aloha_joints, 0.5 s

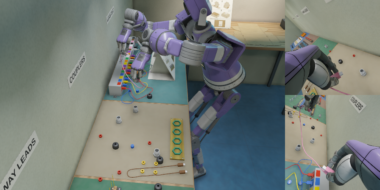R joints 86 47 -34 115 76 -91 7, 494 -151 275, 1 0 -100, 70 71 1, 8, tips 15 34 124, 23 58 125, 6 57 125, -10 43 55. L joints 142 37 -105 117 75 -101 121, 494 150 274, 3 1 -100, -70 -71 -3, 8, tips 15 -34 124, 24 -57 126, 7 -58 125, -10 -43 56. Torso joints 428. Base. Camera 735 1172 966, -20 -77 -60, -97 26 -1
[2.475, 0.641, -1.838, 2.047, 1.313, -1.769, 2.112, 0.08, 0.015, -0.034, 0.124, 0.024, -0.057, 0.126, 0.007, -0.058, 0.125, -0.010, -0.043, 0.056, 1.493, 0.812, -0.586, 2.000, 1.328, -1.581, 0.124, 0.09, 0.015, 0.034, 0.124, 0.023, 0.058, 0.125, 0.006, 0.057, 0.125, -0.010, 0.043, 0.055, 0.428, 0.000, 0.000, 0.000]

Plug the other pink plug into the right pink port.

[2.475, 0.639, -1.837, 2.046, 1.314, -1.770, 2.113, 0.00, 0.018, -0.048, 0.120, 0.023, -0.050, 0.123, 0.006, -0.051, 0.122, -0.010, -0.043, 0.056, 1.492, 0.813, -0.585, 2.000, 1.329, -1.580, 0.122, 0.00, 0.016, 0.046, 0.120, 0.023, 0.053, 0.123, 0.006, 0.050, 0.122, -0.010, 0.042, 0.056, 0.428, -0.002, -0.007, -0.010]
